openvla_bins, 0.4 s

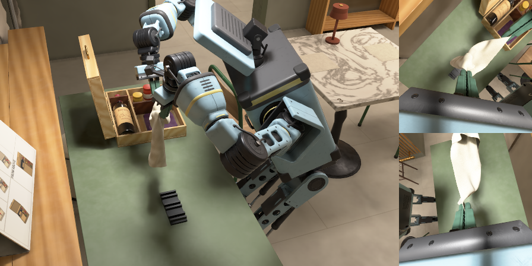R -148 -121 1529, 16 97 18, -93 21 -30, 2. L -110 -61 1372, -26 61 75, 64 -47 61, 2. Base. Camera 1192, 3 -78 -62

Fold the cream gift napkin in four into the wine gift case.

130 113 123 149 119 129 12 131 133 130 131 157 159 6 128 128 128
